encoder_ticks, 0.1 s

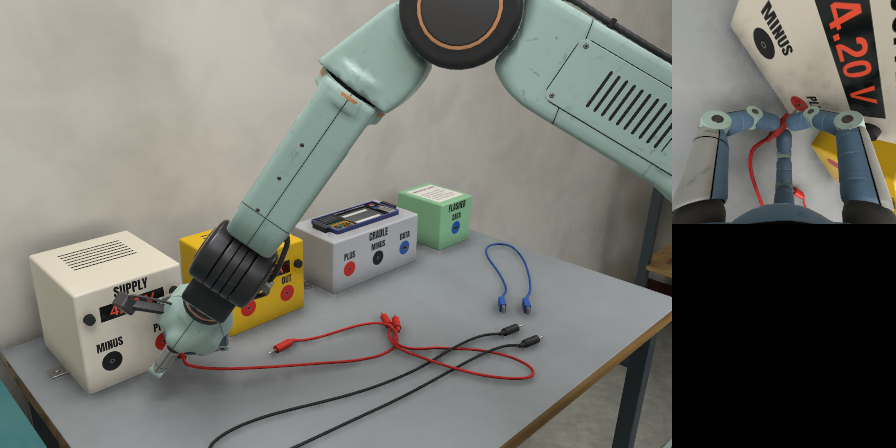R joints -33 47 92 82 -25 3, 600 301 42, 67 -1 -74, 36 -87 33, 10, tips 0 -14 132, 11 6 132, -12 7 132. Torso joints 276. Base. Camera -104 636 514, 69 -62 -36, -67 -74 0
1671,2582,3100,2976,1761,2081,10,0,-14,132,11,6,132,-12,7,132,276,0,0,2048

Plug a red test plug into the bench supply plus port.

1672,2584,3080,3059,1768,2007,0,0,-10,129,11,5,132,-7,1,127,276,0,0,2048
